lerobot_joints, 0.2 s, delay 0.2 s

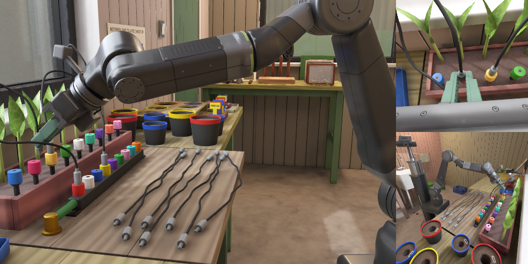R joints -9 37 64 -28 36 38, 796 -4 141, 73 -16 -67, -22 -98 0, 12. Torso joints 227. Base. Camera 522 716 314, -2 -98 -22, -100 2 0
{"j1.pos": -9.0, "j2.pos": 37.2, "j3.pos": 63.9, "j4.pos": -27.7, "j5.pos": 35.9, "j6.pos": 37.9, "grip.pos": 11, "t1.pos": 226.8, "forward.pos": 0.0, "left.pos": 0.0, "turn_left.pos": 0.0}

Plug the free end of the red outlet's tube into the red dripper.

{"j1.pos": -8.8, "j2.pos": 37.5, "j3.pos": 63.6, "j4.pos": -27.7, "j5.pos": 35.8, "j6.pos": 37.7, "grip.pos": 0, "t1.pos": 226.8, "forward.pos": 0.2, "left.pos": 0.1, "turn_left.pos": 0.0}
